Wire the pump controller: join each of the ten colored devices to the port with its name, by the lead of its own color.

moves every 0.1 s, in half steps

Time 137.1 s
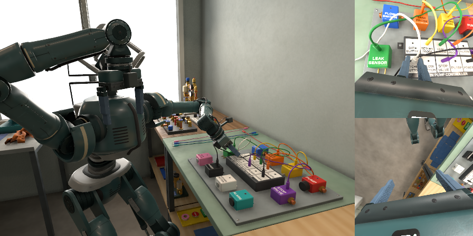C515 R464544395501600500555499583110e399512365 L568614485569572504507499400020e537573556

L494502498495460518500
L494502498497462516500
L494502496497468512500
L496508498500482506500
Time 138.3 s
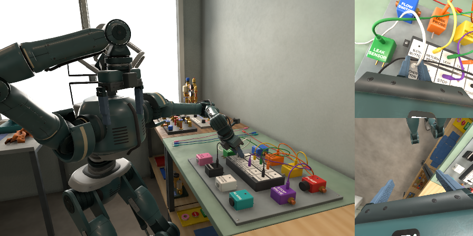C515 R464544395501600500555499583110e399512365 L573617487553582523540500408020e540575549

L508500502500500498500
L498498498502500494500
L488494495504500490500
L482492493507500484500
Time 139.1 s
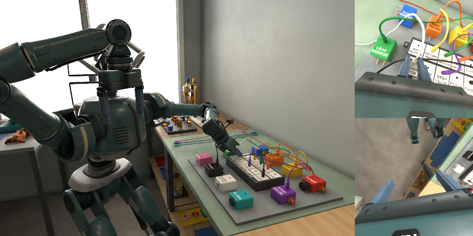C515 R464544395500600500555499583110e399512365 L570615486564572528540500408020e542576545

hold
hold
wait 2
L500500500500500500480
hold
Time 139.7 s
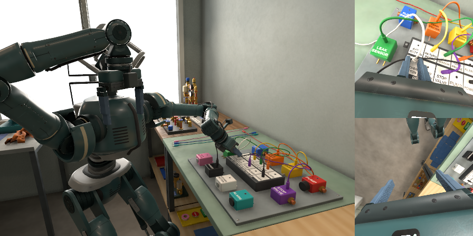C515 R464544395500600500555499583110e399512365 L569615485565571528540500408020e542577544

hold
hold
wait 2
L498506500
L498512500
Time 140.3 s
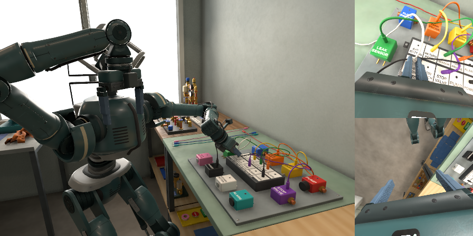C515 R464544395501600500555499583110e399512365 L569614485565570528540499408010e542577544

L500518500
L500524500
L500528500
L500530500
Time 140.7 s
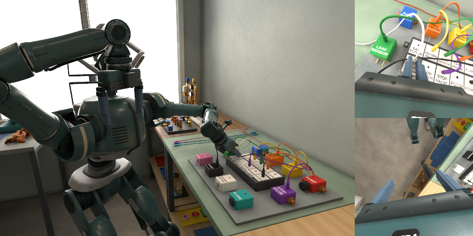C515 R464544395501600500555499583110e399512365 L569615485567569528540499409010e542577544

hold
hold
hold
L500514500500502504500
L498500500500500502500
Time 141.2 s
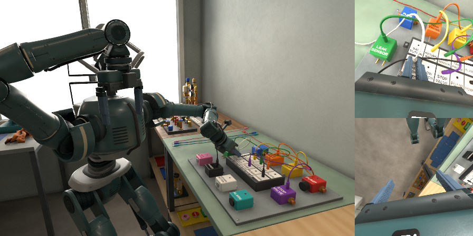C515 R464544395501600500555499583110e399512365 L569615485567568529540499409010e542577544

L498498500500500500500
hold
hold
hold
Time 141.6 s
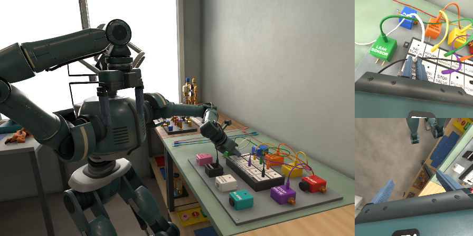C515 R465544395500600500555499583110e399512365 L569615485567568529540499409010e542577544

L498496500500500500510
L498496500500500500509
L500498500
hold
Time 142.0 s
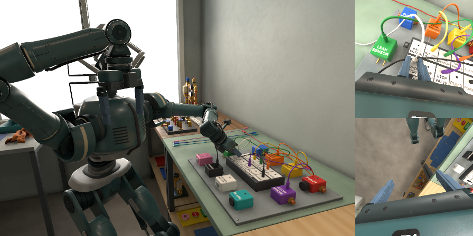C515 R464544395501600500555499583110e399512365 L569615485567569529540499409019e542577544

L498500500
L488488493e506478490
L479470487e513446479
L475442487494494498500e515412479
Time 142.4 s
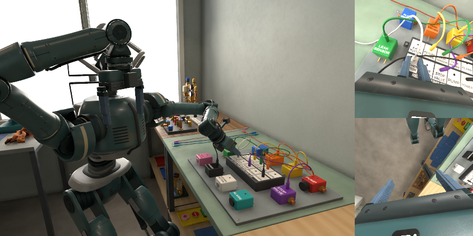C515 R464544395500600500555499583110e399511365 L567612484567568529540499409019e544571542

L474416493486484495500e505394480
L482390499468464489500e494388496
L494374508453446482500e482392509
L505382532443436478500e468414537
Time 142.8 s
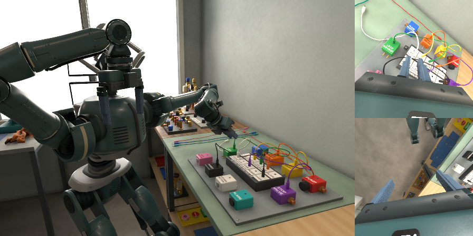C515 R464544395500600500555499583110e399511365 L563589484566569530561475425019e543548540

L512402559439430475500e459446562
L521438583437426473500e456486584
L526472601435424473500e454526598
L525500607437424473500
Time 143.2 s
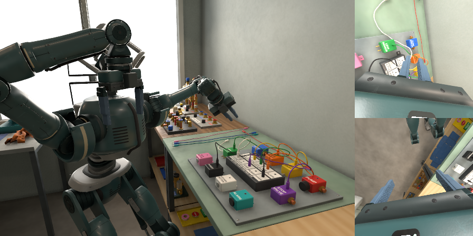C515 R464544395501600500555499583110e399511365 L566575498563571531578441477019e533544558

L525514607437422471500
L524524605439420471500
L520530605439420471500
L516540603441422471500
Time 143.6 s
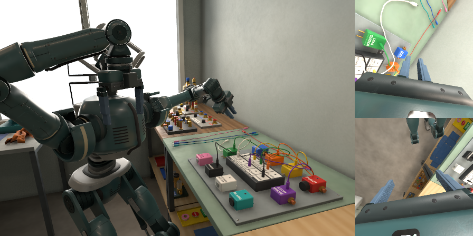C515 R464544395501600500555499583110e399511365 L571579522559574532555434552019e521559576

L514548601443420470500
L512558601443420470500
L508568600445422472500e420568537
L506578600449426472500e417572528
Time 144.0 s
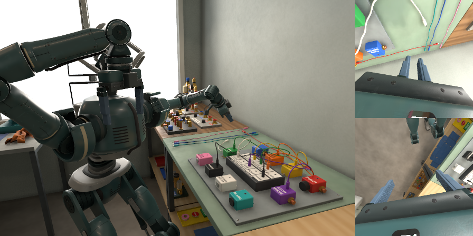C515 R464544395501600500555499583110e399511365 L574592547555576534488466593019e504574587

L504582596453430472500
L500580584465446480500
L499570564477464487500
L500554540488482491500e462528502
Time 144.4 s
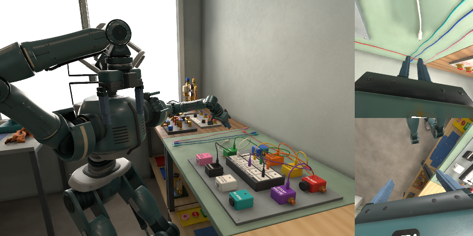C515 R464544395501600500555499583110e399511365 L574609565553577535447497585019e488584590

L499542520
L500524506
L500510502500500500500
L500504500
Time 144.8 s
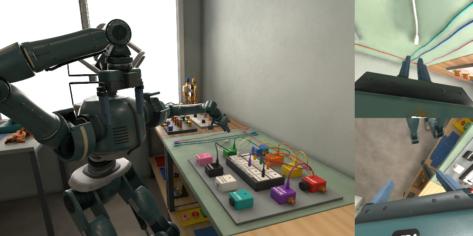C515 R464544395501600500555499583110e399511365 L574615568553577535445499584019e485587590

hold
hold
L498514498500494502500
L498530496498486502500
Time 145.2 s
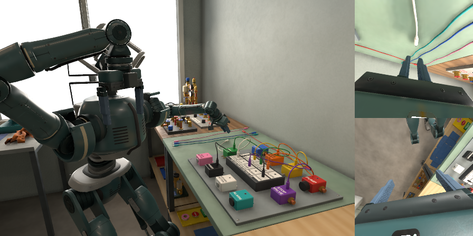C515 R464544395501600500555499583110e399511365 L574616568553577536444500583019e485587590

L500542498498478502500
L498550500498474502500e524498495
L498546498498484502500
L500534498
